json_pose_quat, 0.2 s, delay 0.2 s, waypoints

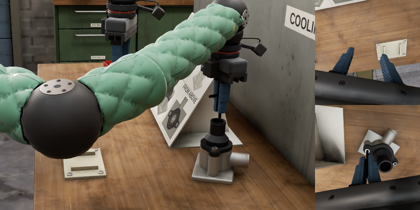R 804 -354 138, 0 0 -100, 25 -97 0, 6. L 599 -220 203, 0 0 -100, -45 -89 0, 56. Base. Camera 367 -1386 543, 25 90 -34, 97 -26 4
{"right": {"position": [0.804, -0.354, 0.138], "rotation": [0.001, 0.992, 0.128, 0.000], "gripper": 0.006}, "left": {"position": [0.599, -0.220, 0.203], "rotation": [0.002, 0.973, -0.230, -0.002], "gripper": 0.056}, "base": [0.000, 0.000, 0.000]}

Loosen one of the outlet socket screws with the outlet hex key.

{"right": {"position": [0.804, -0.354, 0.147], "rotation": [0.003, 0.986, 0.166, 0.000], "gripper": 0.000}, "left": {"position": [0.598, -0.220, 0.203], "rotation": [0.006, 0.971, -0.237, -0.001]}, "base": [0.000, 0.000, -0.001]}
